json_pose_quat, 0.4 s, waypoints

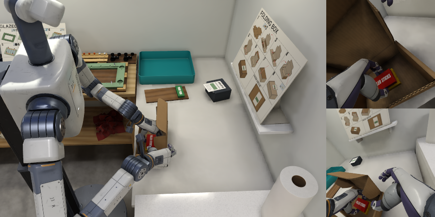R 423 -92 977, 3 82 -57, 99 -8 -7, 67, tips 15 6 125, 24 88 125, 7 88 126, -10 40 66, -22 39 59. L 402 69 838, 0 0 -100, -98 18 0, 41, tips 16 -17 124, 24 -73 125, 6 -73 125, -10 -43 56, -22 -42 51. Base. Camera 328 -779 1854, 11 72 -68, 99 -15 1
{"right": {"position": [0.423, -0.092, 0.977], "rotation": [0.334, -0.664, -0.589, -0.318], "gripper": 0.067, "thumb": [0.015, 0.006, 0.125], "index": [0.024, 0.088, 0.125], "middle": [0.007, 0.088, 0.126], "ring": [-0.010, 0.040, 0.066], "little": [-0.022, 0.039, 0.059]}, "left": {"position": [0.402, 0.069, 0.838], "rotation": [0.002, 0.641, -0.767, 0.000], "gripper": 0.041, "thumb": [0.016, -0.017, 0.124], "index": [0.024, -0.073, 0.125], "middle": [0.006, -0.073, 0.125], "ring": [-0.010, -0.043, 0.056], "little": [-0.022, -0.042, 0.051]}, "base": [0.000, 0.000, 0.000]}

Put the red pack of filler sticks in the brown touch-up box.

{"right": {"ring": [-0.010, 0.041, 0.065], "little": [-0.021, 0.039, 0.059]}, "left": {"gripper": 0.058, "thumb": [0.015, -0.010, 0.124], "index": [0.024, -0.083, 0.126], "middle": [0.006, -0.083, 0.125], "ring": [-0.010, -0.043, 0.060], "little": [-0.021, -0.039, 0.054]}}
